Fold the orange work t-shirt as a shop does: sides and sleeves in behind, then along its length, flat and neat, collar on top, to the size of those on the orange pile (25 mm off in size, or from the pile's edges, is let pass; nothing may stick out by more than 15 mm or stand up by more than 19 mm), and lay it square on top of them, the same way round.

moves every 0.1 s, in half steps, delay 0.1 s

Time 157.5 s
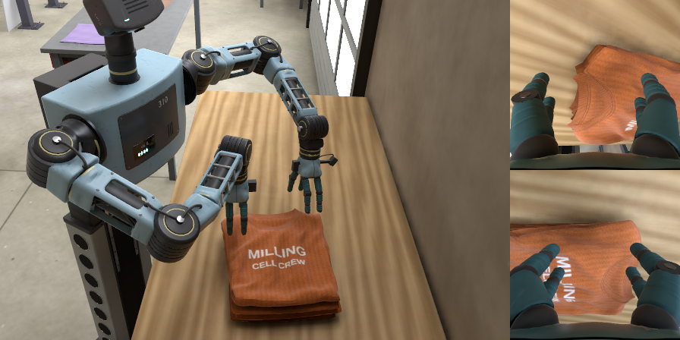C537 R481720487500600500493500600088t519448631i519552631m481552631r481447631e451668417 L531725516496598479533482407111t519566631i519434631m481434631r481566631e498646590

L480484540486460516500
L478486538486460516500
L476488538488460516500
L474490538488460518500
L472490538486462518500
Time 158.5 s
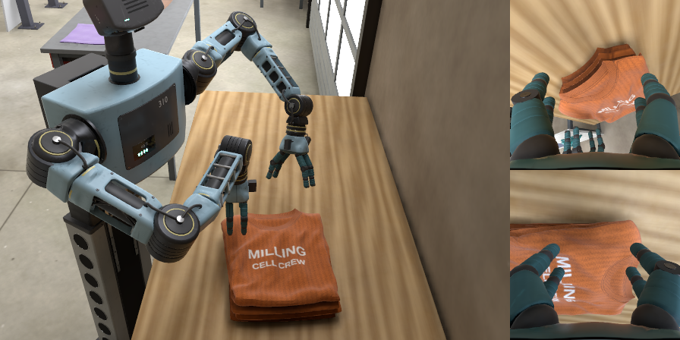C537 R481720487500600500493500600088t519448631i519552631m481552631r481447631e451668417 L521720532493589456582480447111t519566631i519434631m481434631r481566631e479632603

L462496534486460518500
L462496532486462518500
L462498530486462518500
L462500528488462516500
L464500524488462516500
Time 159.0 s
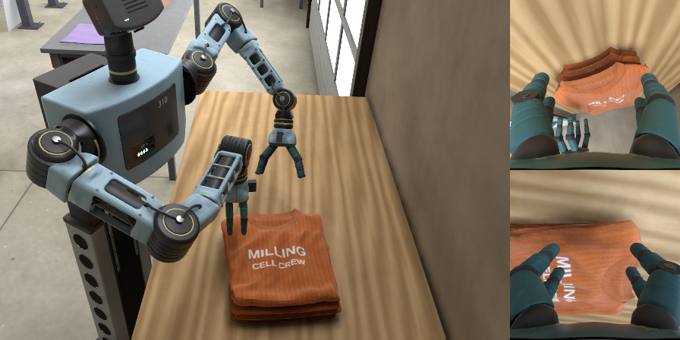C537 R481720487500600500493500600088t519448631i519552631m481552631r481447631e451668417 L514719539496583445596487474111t519566631i519434631m481434631r481566631e467627606

L464502522488466514500
L466504518490470512500
L470504514490474510500
L476504512492478510500
L480502508494482508500
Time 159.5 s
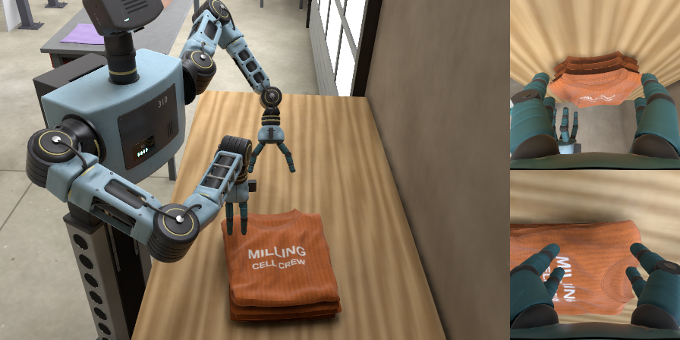C537 R481720487500600500493500600088t519448631i519552631m481552631r481447631e451668417 L507720543503578438600495499111t519566631i519434631m481434631r481566631e458624607

L484502506496488506500
hold
L492500502
L496498500500498500500
hold
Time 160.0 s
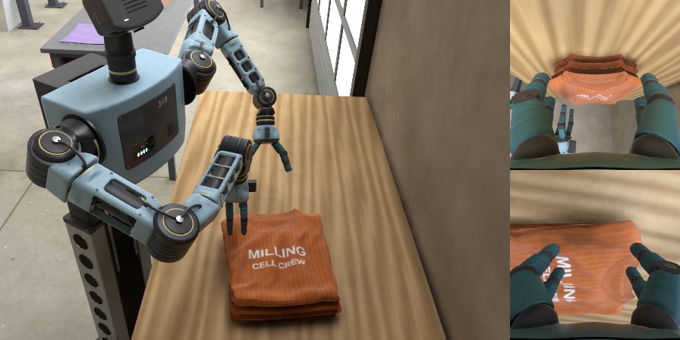C537 R481720487500600500493500600088t519448631i519552631m481552631r481447631e451668417 L505721544505577436600499508111t519566631i519434631m481434631r481566631e455624607

hold
hold
L498500498
R496500496 L498500494500502500500 B500501502
R496500492500502500500 L500500490 B500501505
R496500486 L502498484500504500500 B499502507
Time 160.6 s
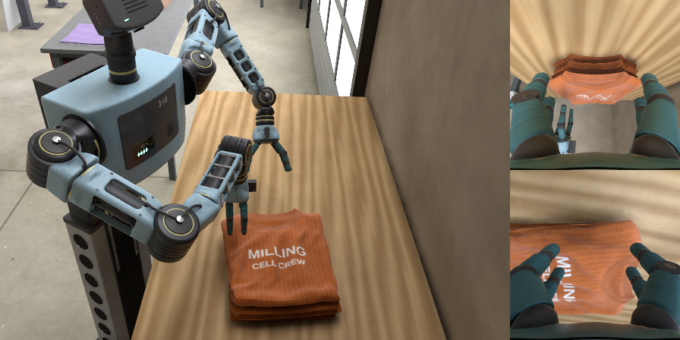C537 R481720487500600500492500600088t519448631i519552631m481552631r481447631e451668417 L505721544506577436600500508111t519566631i519434631m481434631r481566631e455624607

R494498482500504500500 L504498478500504500500 B499502509
R492498476500506500500 L504498472500506500500 B499503512
R492498474500508500500 L504498468500506500500 B499504514
R492500468500508500500 L506498462500508500500 B498505516
R492500466498508500500 L509498458500508500500 B498505517
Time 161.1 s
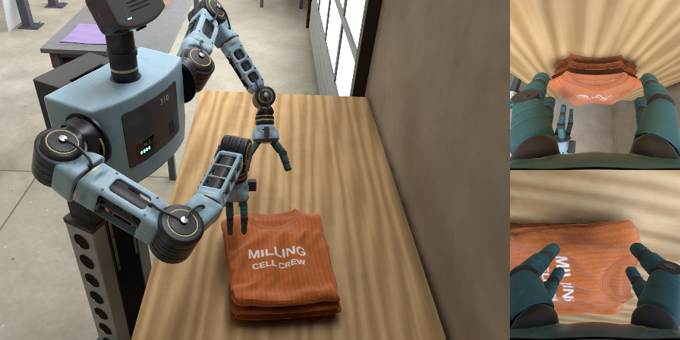C537 R481720488500600500492500600088t519448631i519552631m481552631r481447631e453668417 L504721545506577436600500509111t519566631i519434631m481434631r481566631e456625610

R490500462498508500500 L509500454500510500500 B498505519
R488500460500510500500 L511498450500510498500e542520497 B499505521
R489500456500512500500 L511498446500512500500 B498505522
R489500454500512500500 L513498444500512498500 B498506523
R489498452500512500500 L511498444500512500500 B498506523
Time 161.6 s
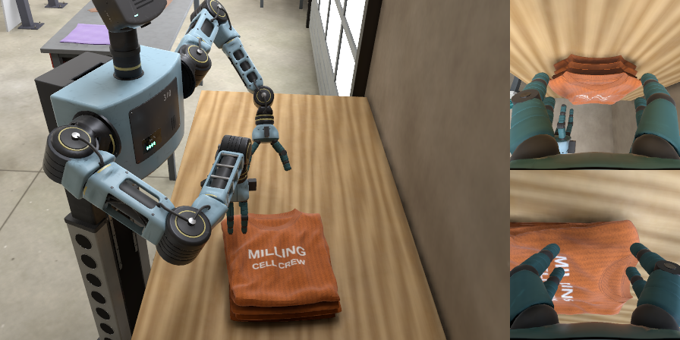C537 R481720488500600500492500600088t519448631i519552631m481552631r481448631e456668416 L504721545506577436600500509111t519566631i519434631m481434631r481566631e456627616

R489498452500512500500 L513498442500512500500 B498507524
R489500452500512500500 L513498440500512500500 B498507524
R489500452500512500500 L513498440498512500500 B498506524
R489500452498512500500 L513498440498512498500 B498506524
R489498450498512500500e480490460 L513498440500510498500 B498506524
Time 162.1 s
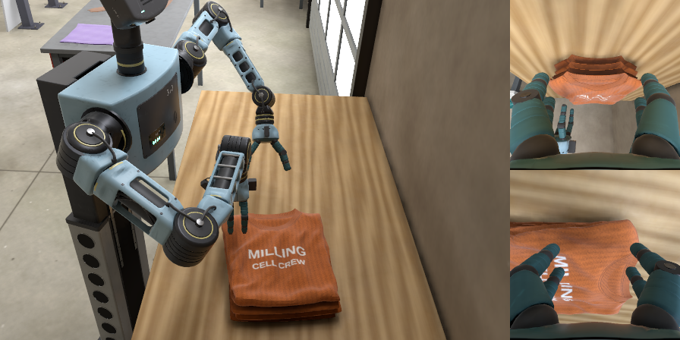C537 R482720489501600500491500600088t519448631i519552631m481552631r481448631e460668415 L504721546505577436600500509111t519566631i519434631m481434631r481566631e457632623

R489498452498512502500 L511498444500510498500 B498506523
R491498456500510502500 L513498446500510500500 B498506521
R491500458500510500500 L511498450500510500500 B498506520
R490500460500510500500 L511498452500510500500 B498505519
R490500464500510500500 L509498456500508498500 B498504517
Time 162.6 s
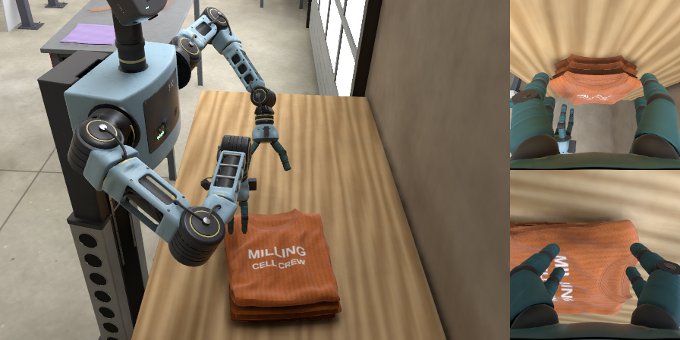C537 R482720489501600500491500600088t519448631i519552631m481552631r481448631e463667414 L504721546506577436600500509111t519566631i519434631m481434631r481566631e457638629

R490500466500508500500 L508498460500508498500 B499504515
R492500470500506500500 L506498464 B499504513
R494500474500506500500 L506500470500506500500 B499503511
R494500480 L504500476 B499502509
R494500484500504500500 L502498482500504500500 B500502507
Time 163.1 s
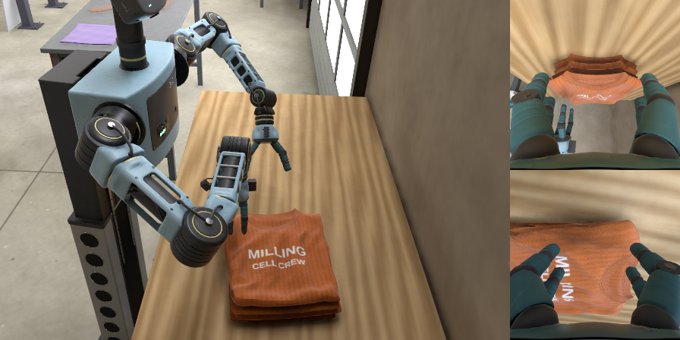C537 R481720488501600500492500600088t519448631i519552631m481552631r481448631e464666413 L504721545506577436600500509111t519566631i519434631m481434631r481566631e456643631

R496500488 L500498486 B500501504
hold
hold
hold
hold
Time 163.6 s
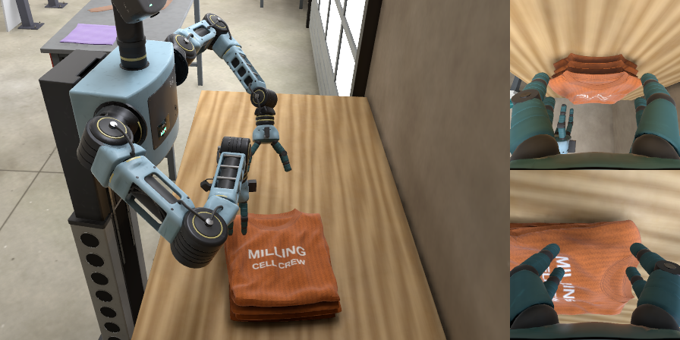C537 R481720487500600500492500600088t519448631i519552631m481552631r481448631e464666413 L505721545506577436600500509111t519566631i519434631m481434631r481566631e457645632

hold
R504500502t500512500i500488500m500489500r500512500
R508500506
R516500512t500512500i500488500m500489500r500512500
R524500518t500512500i500488500m500489500r500512500
R532502524498500500500t500512500i500488500m500489500r500512500
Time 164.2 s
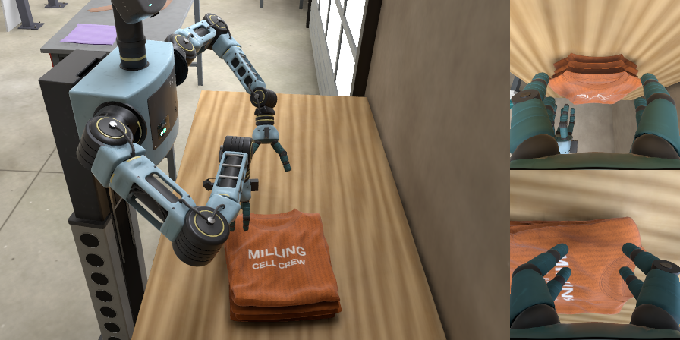C537 R483721489500600500492500600065t519460631i519541631m481542631r481459631e465666414 L505721544506577436600500508111t519566631i519434631m481434631r481566631e457645632

R536502528t500512500i500488500m500489500r500512500
R538504532t500512500i500488500m500488500r500512500
R540506532t500505500i500490500m500488500r500510500
R538508530498500498500t500505500i500495500m500494500r500505500
R538510528t500501500i500499500r500501500
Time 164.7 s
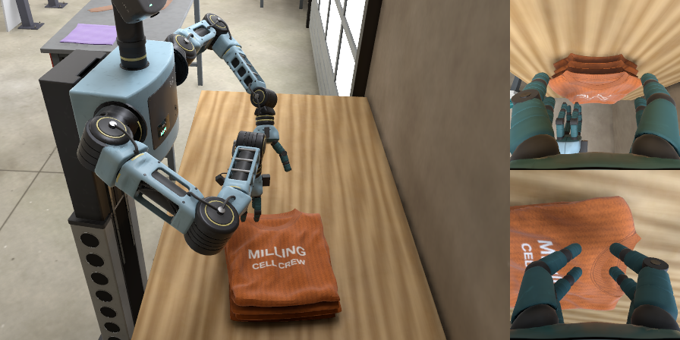C537 R491722495500600499492501600033t519476631i519525631m481526632r481475631e470667421 L505721545506577436600500508111t519566631i519434631m481434631r481566631e457645632

R536512526t500507498i500491497m500491497r500509497
R534514526t500501500i500499500m500498500r500502500
R530514524500500498500t500506498i500490497m500489497r500510497
R528514524498500498500t500498501i500502501m500501501r500498501
R528516522
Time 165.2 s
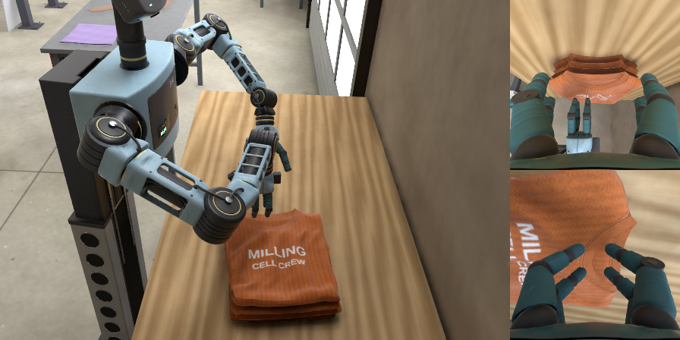C537 R500725502500600497492503600021t519481630i519518630m481518630r481482630e474667431 L505721545506577436600500508111t519566631i519434631m481434631r481566631e457645632

R526518520
R524522520
R522528518498500500500
R520534516m500501500
R518538516
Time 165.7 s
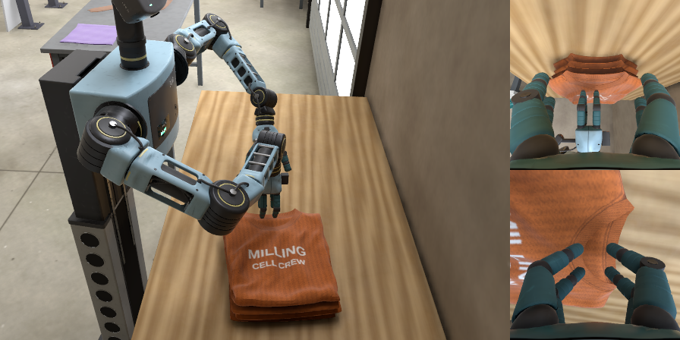C537 R505729506500600496492504600027t519478631i519522631m481522631r481478631e475668437 L505721545506577436600500508111t519566631i519434631m481434631r481566631e457645632

R516538512
R512534510500500498500
R508528506
R504520504
R502512502
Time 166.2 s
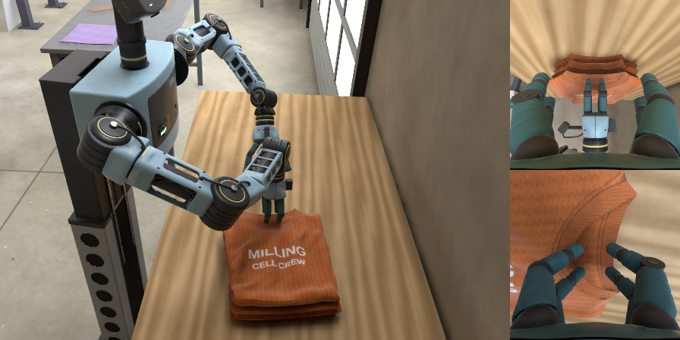C537 R508737508500600495493505600028t519478631i519522631m481522631r481478631e475670442 L505721545506577436600500508111t519566631i519434631m481434631r481566631e457645632

hold
hold
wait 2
R498502498
R498506498
R498508498
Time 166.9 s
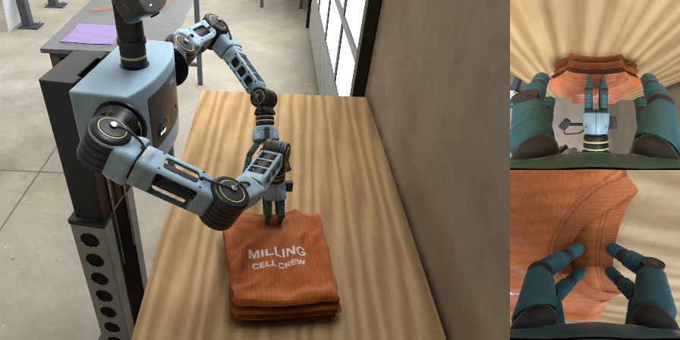C537 R508738508500600495492505600028t519478631i519522631m481522631r481478631e475670443 L505721545506576436600500508111t519566631i519434631m481434631r481566631e457645632

R498510498
R498508498
R496508498
hold
R498506498t500499500
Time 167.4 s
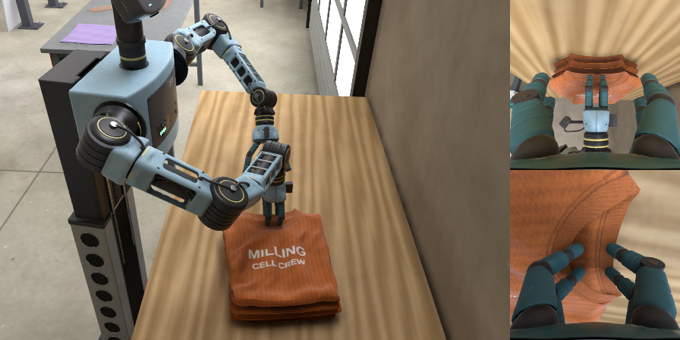C537 R508739509501600495492505600027t519478631i519522631m481522631r481478631e474671443 L504721545506576436600500508111t519566631i519434631m481434631r481566631e457645632

R498504498
hold
Ri500502501
Rm500502501
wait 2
R496504498496500500500
R496504498492498500500
R498502500490498500500
R498504498
R498504498494500500500i500503501
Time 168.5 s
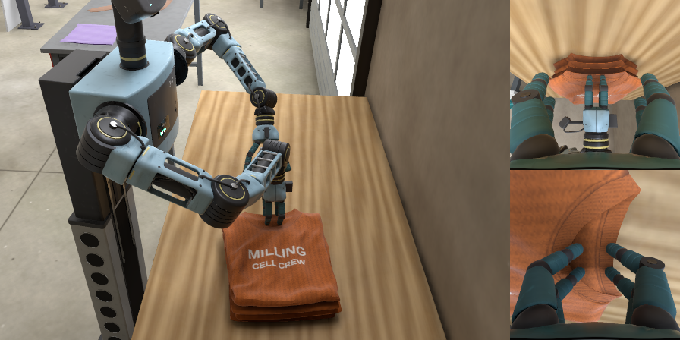C537 R508739509501600492492508599028t519477631i519522631m481522631r481478631e475671445 L504721545506576436600500508111t519566631i519434631m481434631r481566631e457645632

Rm500503501
hold
hold
Rt500505500i500496500m500496500r500505500
R496504498500500500500i500495500
Rt500505500m500495500r500505500
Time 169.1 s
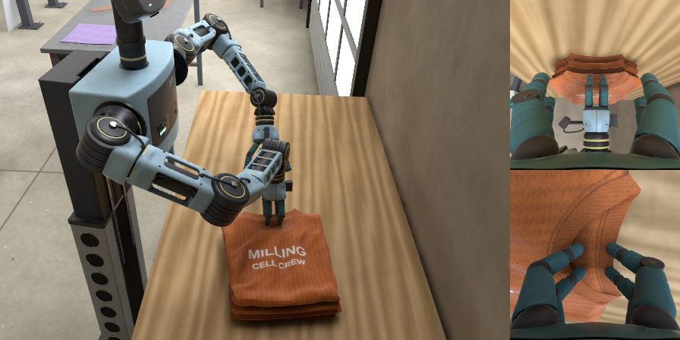C537 R508739509501600491492509599025t519479631i519521631m481521631r481479631e475670446 L504721545506576436600500508111t519566631i519434631m481434631r481566631e457645632

R498502498502502500500t500505500i500495500m500495500r500505500
Rt500505500i500495500m500495500r500505500
R498504496t500505500i500495500m500495500r500505500
R496504498t500505500i500495500m500495500r500505500
R496502498500500500500t500505500i500495500m500495500r500505500
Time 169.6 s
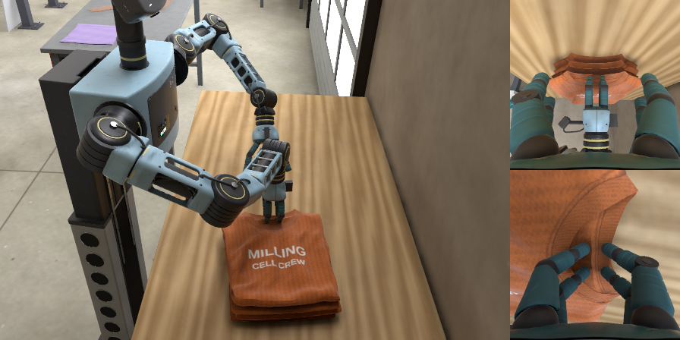C537 R508739509501600492492508599013t519486631i519516631m481515631r481485631e475671446 L504721544506577436600500508111t519566631i519434631m481434631r481566631e457645632

R496502500t500506500i500495500m500495500r500506500
R498504500502498500500t500506500i500494500m500495500r500506500
Rt500506500i500494500m500495500r500506500
Rt500502499i500494499m500495500r500507499
R496502500i500493499m500495500r500507499
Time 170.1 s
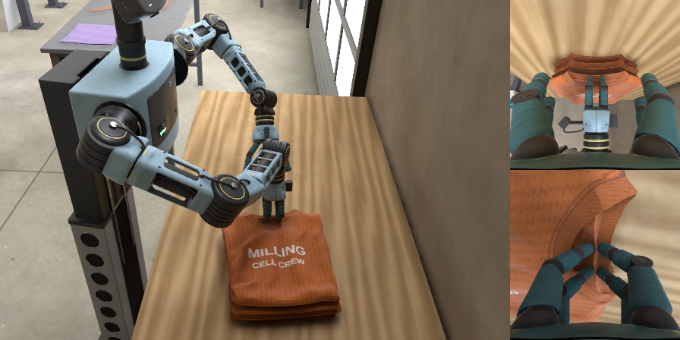C537 R508739509501600493492507599003t519491632i519510632m481509631r481490632e475671445 L504721544506577436600500508111t519566631i519434631m481434631r481566631e457645632

Ri500494500m500494500r500503499
Ri500494500m500494500
R498504500i500494499m500493499
Rt500507497i500490495m500490495r500513495
Rt500519491i500473483m500474483r500531483
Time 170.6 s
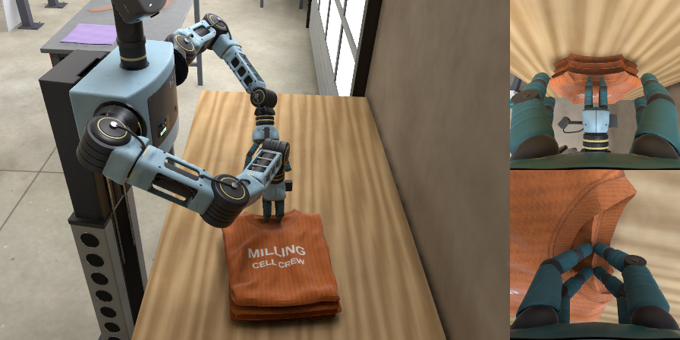C537 R508739509501600493492507599000t519490632i519506632m481505632r481489633e475671445 L504721545506576436600500508111t519566631i519434631m481434631r481566631e457645632

Rt500529482i500461468m500462468r500543467
Rt500531479i500459462m500461463r500545461
R498502500
Rt500527481m500462464
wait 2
R496498498
R496496496502500502500
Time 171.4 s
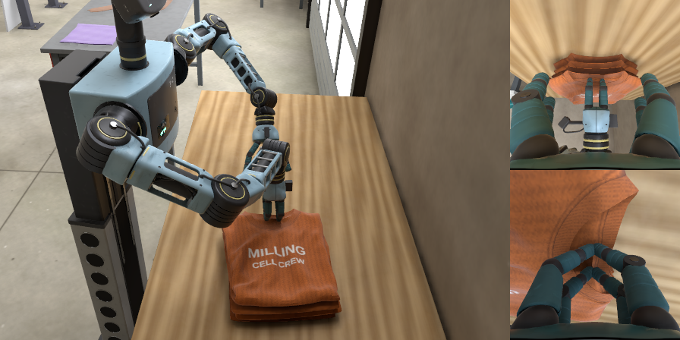C537 R508739509501600493492507599000t518494629i519503631m481501630r481492632e475671445 L504721545506577436600500508111t519566631i519434631m481434631r481566631e457645632

R498490496
R498486494504500500500
R498482494504500500500
R496480492
R498480492504502500500
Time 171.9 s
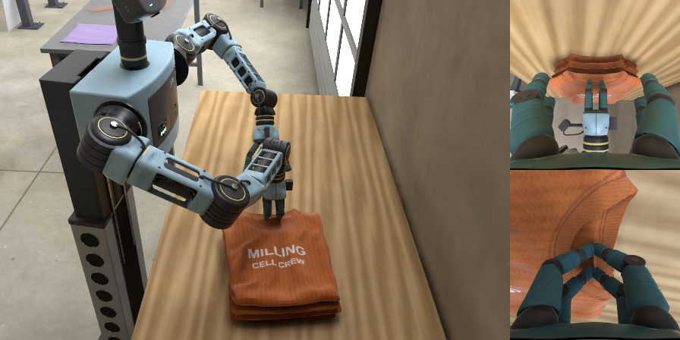C537 R508737509500600494492506600000t518494629i519503631m481501630r481492632e475670444 L505721545506576436600500508111t519566631i519434631m481434631r481566631e457645632

R498482494
R498486494
R498488496502500500500m500463465
hold
hold
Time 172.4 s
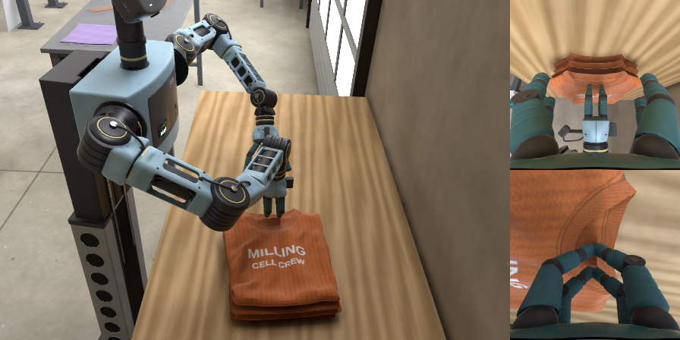C537 R508734508500600496493504600000t518494629i519503631m481501630r481492632e475669441 L505721545506576436600500508111t519566631i519434631m481434631r481566631e457645632

R498498498
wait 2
R498498498500496502500t500522486i500465470m500467472r500539469
R498498498500490502500t500500497i500490491m500493492r500514490
R498498500500484502500t500474503i500526501m500528502r500478500
R498500500500480500500t500467502i500540500m500540501r500464499
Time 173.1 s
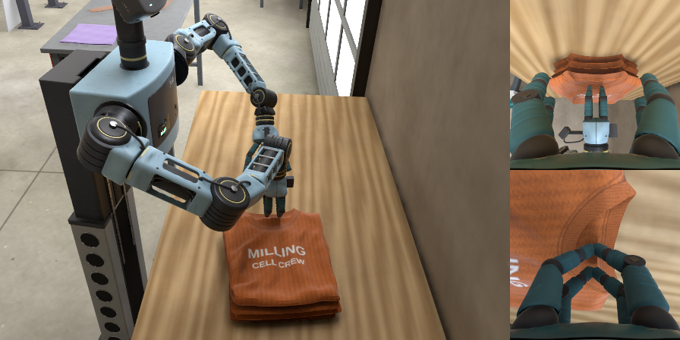C537 R508733508499600497490503599000t518493629i519503630m481502630r481492632e475669441 L505721545506577436600500508111t519566631i519434631m481434631r481566631e457645632

R498500500498474502500t500467502i500539502m500538502
R498500498498468502500
R498498498498464502500t500492499r500490499
R496498498498460502500
R496498498498458504500
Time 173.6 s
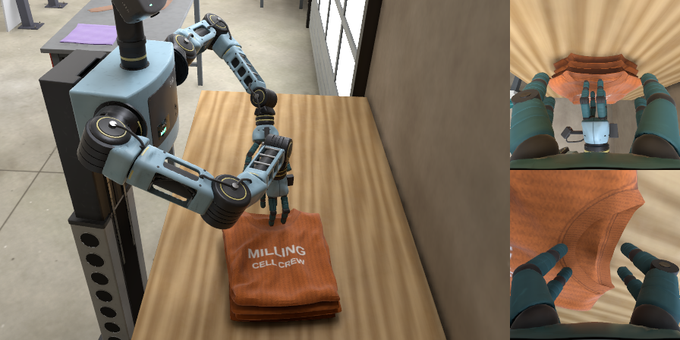C537 R508733508499600496471504596068t518457631i519541631m481541631r481458631e476668442 L505721545506576436600500508111t519566631i519434631m481434631r481566631e457645632

R496500500498456504500
R498500500498456504500m500501500
R498498500498456502500
R498498498498456502500
R498498498498456504500
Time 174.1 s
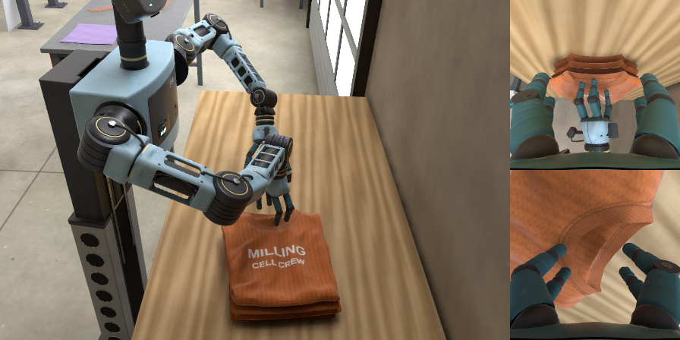C537 R508733508498600494443504582070t518457631i519543631m481543631r481457631e477666443 L505721545506576436600500508111t519566631i519434631m481434631r481566631e457645632

R498500498498456504500
R498500498498456504500
R498498498498456502500
R498498500498456502500
R498498500496456502500
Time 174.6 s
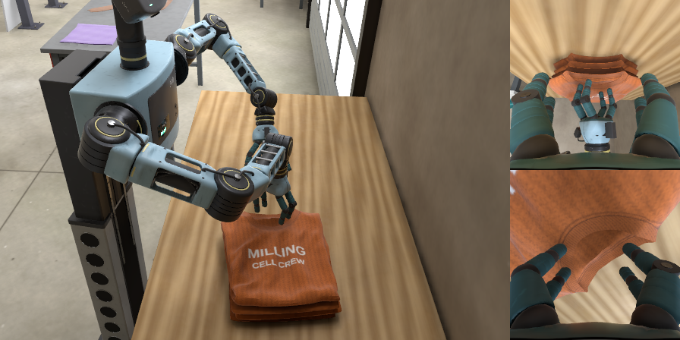C537 R508733508498600491420504560070t518457631i519543631m481543631r481457631e477664444 L505721545506576436600500508111t519566631i519434631m481434631r481566631e457645632

R498500500496458504500
R496500498496458504500
R498500498498456504500
R498500498498456502500
R498504498498456502500
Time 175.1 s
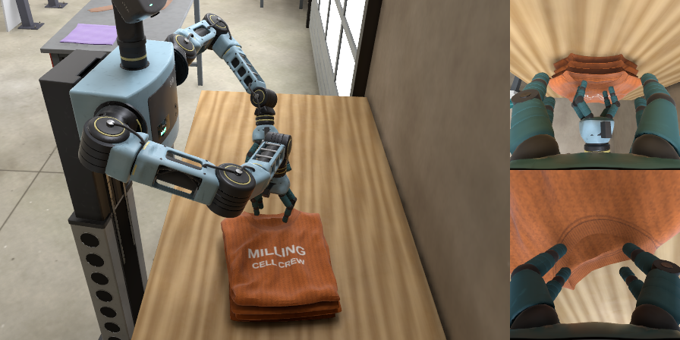C537 R508733508499599488405502532070t518457631i519543631m481543631r481457631e478663445 L505721545506576436600500508111t519566631i519434631m481434631r481566631e457645632

R496506498498460502500
R496508500498462504500
R498508500498468504500
R498508500500472502500
R498508498500478502500
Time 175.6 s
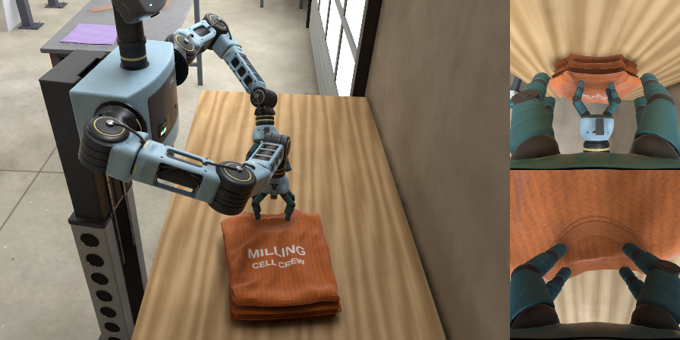C537 R508735508500599487400500503070t518457631i519543631m481543631r481457631e479662447 L505721545506577436600500508111t519566631i519434631m481434631r481566631e457645632

R498508498500484500500
R498508498
R496508498500496500500
R496508498
R498506498
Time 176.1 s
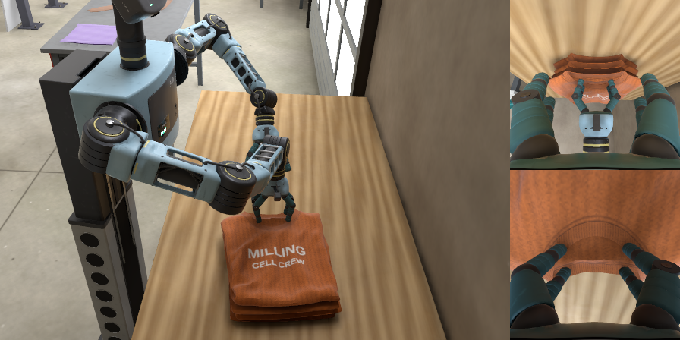C537 R508737508501599487400500493070t518457631i519543631m481543631r481457631e479662447 L505721545506577436600500508111t519566631i519434631m481434631r481566631e457645632

R498504498
hold
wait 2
R498500498
R498504498
R498506498
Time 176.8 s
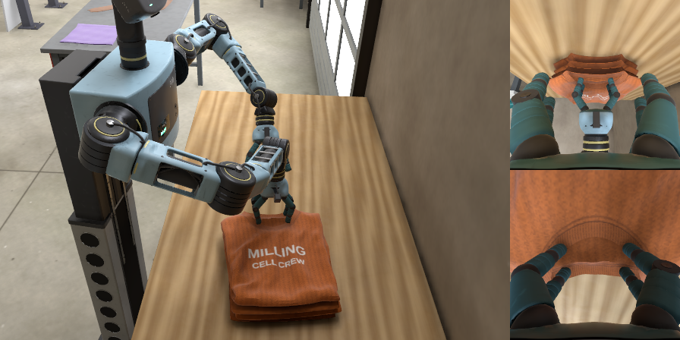C537 R508738508500599487400499492070t518457631i519543631m481543631r481457631e478663447 L505721545506576436600500508111t519566631i519434631m481434631r481566631e457645632

hold
R498502500
R498502498
R498502498
R498502498
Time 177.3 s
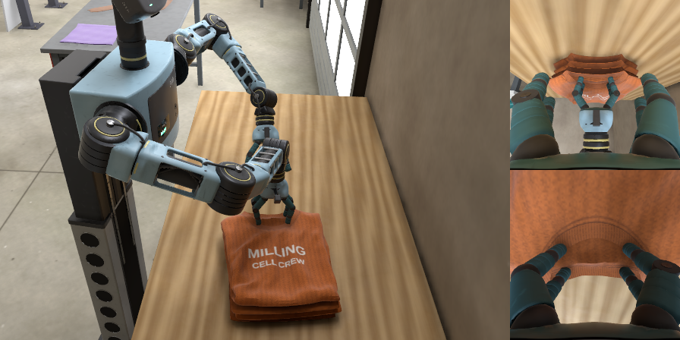C537 R508739508500599487400499492070t518457631i519543631m481543631r481457631e478663447 L505721545506577436600500508111t519566631i519434631m481434631r481566631e457645632

hold
R498502498
Ri500501500
hold
Rt501500500
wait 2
R498502498498500500500
R498502500492500498500r500499501
R498502500488500498500t500500501
R496502500486500498500
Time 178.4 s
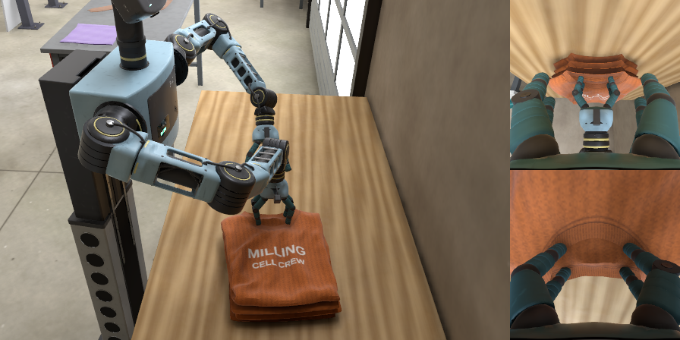C537 R508739508501599485400500492070t519457631i519543631m481543631r481457631e478663448 L504721545506577436600500508111t519566631i519434631m481434631r481566631e457645632

hold
R498502498t499500500
Ri500498500m500498500
R498502498498500500500t500504500i500491500m500491500r500507500
Rt500509499i500484499m500484499r500515499
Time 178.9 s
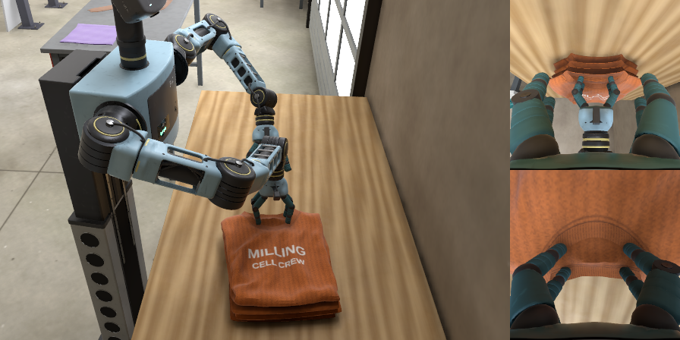C537 R508739508502598480400500492070t518457632i519543631m481543631r481457632e478663451 L504721545506577436600500508111t519566631i519434631m481434631r481566631e457645632

Rt500510499i500484499m500482499r500517499
Ri500489499m500486499r500513499
Rt500506499i500493499m500490499r500510499
Rt500505500
Rt500510499i500489498m500487498r500514498
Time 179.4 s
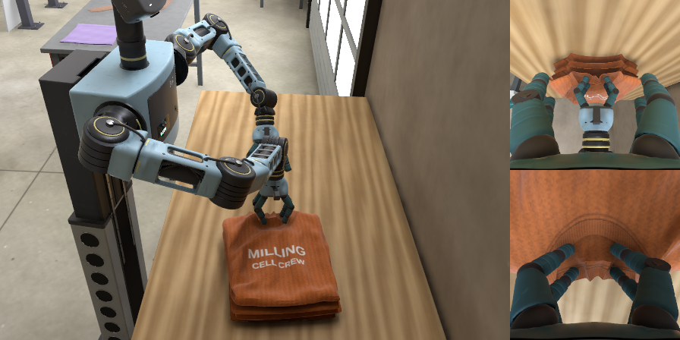C537 R508739508502598479400500492042t519468630i519526630m481528630r481470631e478663452 L505721545506576436600500508111t519566631i519434631m481434631r481566631e457645632

Rt500520495i500474491m500471490r500530490
Rt500530488i500460479m500458478r500543478
R496502498t500530486i500462476m500460475r500541475
Rt500522490i500473483m500470481r500531480
R496502498i500475484
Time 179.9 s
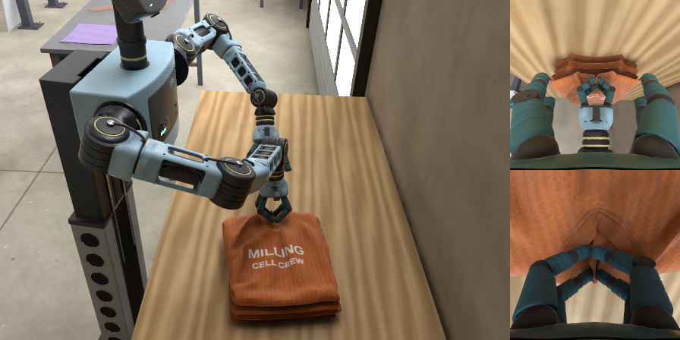C537 R508739508502598479400500492000t519488626i519503623m481507625r481491625e478663452 L505721545506576436600500508111t519566631i519434631m481434631r481566631e457645632

Rm500470480
Rt500522488i500473481m500468477r500533477
Rt500523488
R498502498t500522488i500474481m500469478r500532477
Rt500522489i500474482r500532478
Rt500523487i500472479m500467476r500534475
R498504496
Rt500524486
R498502498m500467475
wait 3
R498504498
hold
R498502498
hold
hold
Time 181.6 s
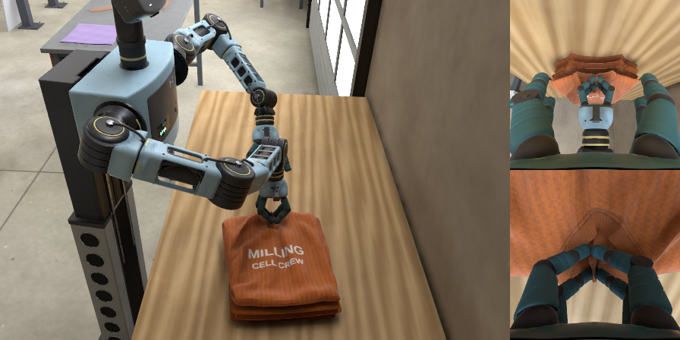C537 R508740508502598479400500492000t519488628i519503625m481507627r481491627e478663452 L505721545506577436600500508111t519566631i519434631m481434631r481566631e457645632

hold
R498504496
hold
R498502498
hold
hold
hold
R498504498
hold
R498502498
hold
hold
hold
hold
R498504496
hold
R498502498
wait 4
R498498496
R498494494502500500500
R498488492504500500500
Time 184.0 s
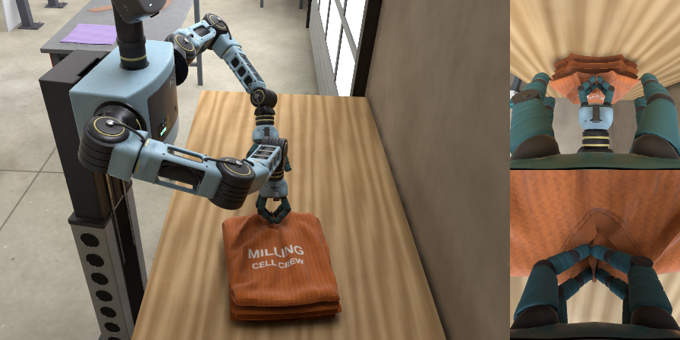C537 R508739508502598479400500492000t519488628i519503625m481507627r481491627e478663452 L505721545506576436600500508111t519566631i519434631m481434631r481566631e457645632

R498480492506500500500
R498476492506500500500
R498474492508500500500
R498474492508500500500
R498472492508500500500
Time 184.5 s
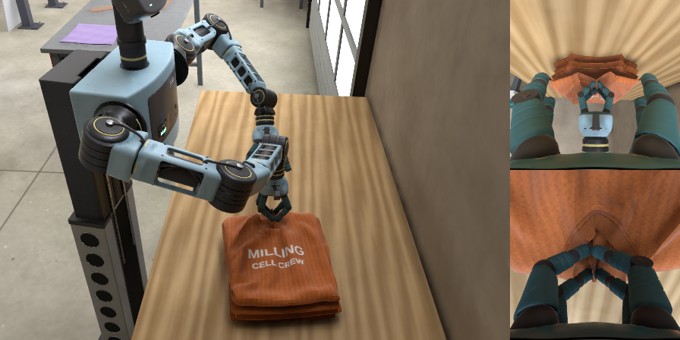C537 R508735506502599484400500492000t519488628i519503625m481507627r481491628e479662448 L505721545506576436600500508111t519566631i519434631m481434631r481566631e457645632

R498472492508500500500
R498474492
R498480492506500502500
R498484494
hold
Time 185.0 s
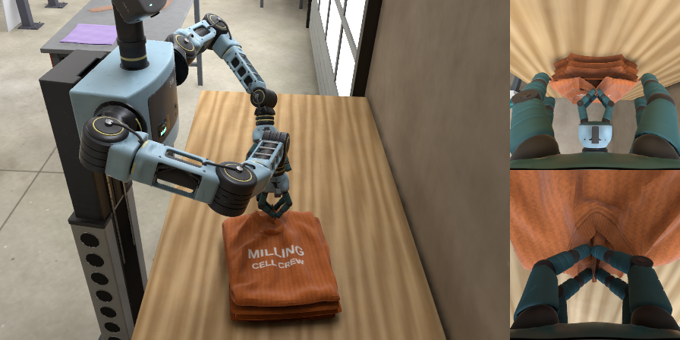C537 R508730505501599488400500492000t519488628i519503625m481507627r481491628e479660443 L505721545506576436600500508111t519566631i519434631m481434631r481566631e457645632

hold
hold
R498498498
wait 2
R498496496502500500500
R498492492504500500500
R498486486508500500500
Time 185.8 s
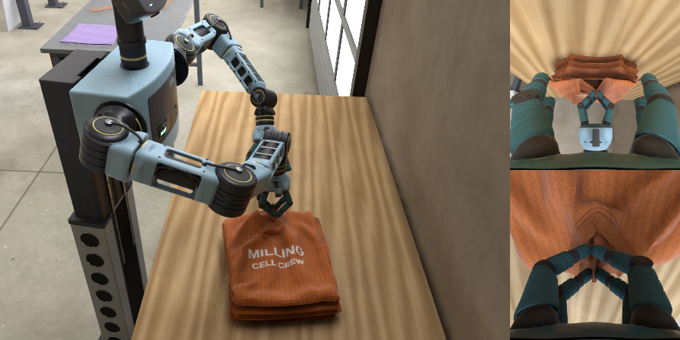C537 R508729505501599489400500492000t519488628i519503625m481507627r481491628e479659441 L505721545506576436600500508111t519566631i519434631m481434631r481566631e457645632

R498482482510500500500
R500480478512500500500
R500478476512500500500
R498476476512500502500
R498476476512500502500
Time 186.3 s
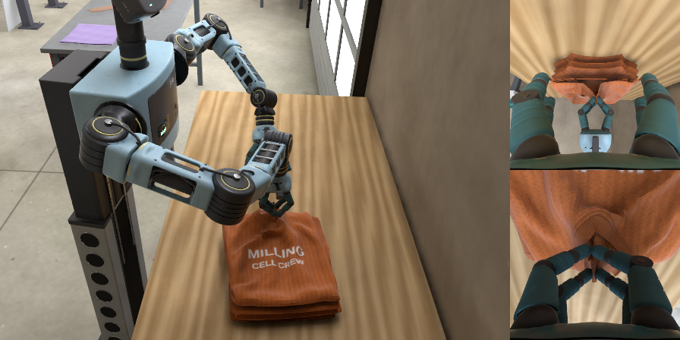C537 R509726501501600497400501492000t519488628i519503625m481507627r481491628e478658435 L505721544506576436600500508111t519566631i519434631m481434631r481566631e457645632

R500476476512500502500
R500476476514500500500
R500478474514500500500
R500478474512500500500
R498478476512500502500
